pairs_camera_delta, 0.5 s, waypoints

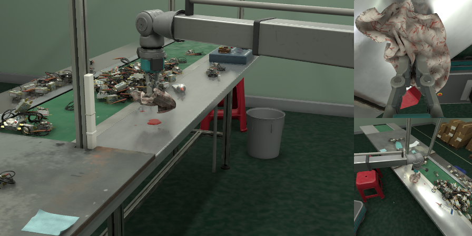R -69 -73 1445, 0 95 31, 90 -13 42, 4. Camera 1217, 1 -95 -31

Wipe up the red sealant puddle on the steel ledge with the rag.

position x=+0 y=+43 z=+14 grip=+2
